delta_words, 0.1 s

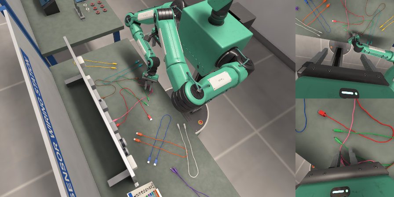R 40 1159 718, -15 87 -47, -95 0 31, 27. L 87 724 678, 0 100 0, -49 0 87, 110. Base. Camera 1216, 3 88 48, 100 -3 0

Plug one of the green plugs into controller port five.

R left 6 near 20 tipnear 1 ccw 17 L right 0 tipaway 0 B500500500
